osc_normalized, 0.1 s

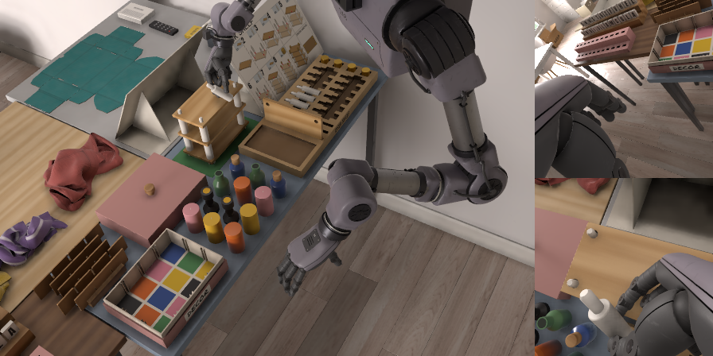R 307 -445 242, 2 77 -63, 50 -56 -66, 7, tips 14 32 124, 22 63 125, 5 45 63, -12 42 56, -28 40 51. L 333 301 322, -6 7 -100, -99 13 7, 96, tips 15 12 123, 26 -105 124, 5 -106 125, -16 -106 122, -40 -102 103. Base. Camera 564 931 1377, -17 -65 -75, -93 35 -9

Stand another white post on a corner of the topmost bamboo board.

[0.119, -0.030, 0.040, 0.009, -0.155, 0.057, 1.00, 0.000, 0.000, 0.000, 0.000, 0.000, 0.000, 0.000, 0.000, 0.000, 0.000, 0.000, 0.000, 0.000, 0.000, 0.000, 0.000, 0.000, 0.000, 0.000, 0.000, 0.000, -1.00, 0.000, 0.000, 0.000, 0.000, 0.000, 0.000, 0.000, 0.000, 0.000, 0.000, 0.000, 0.000, 0.000, 0.000, 0.000, 0.000, 0.000, 0.000]
